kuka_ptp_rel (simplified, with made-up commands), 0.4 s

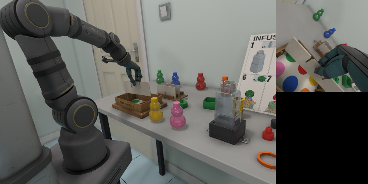R joints 20 -19 18 129 -16 38 30, 408 -34 118, -5 -5 -100, 92 -39 -2, 0, tips 13 33 104, 18 44 105, 5 44 104. Torso joints 407. Base. Camera -290 -384 314, 86 42 -29, 40 -91 -13

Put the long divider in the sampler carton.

PTP_REL {A1 0.55, A2 1.19, A3 1.28, A4 1.11, A5 -1.29, A6 -1.89, A7 2.13}
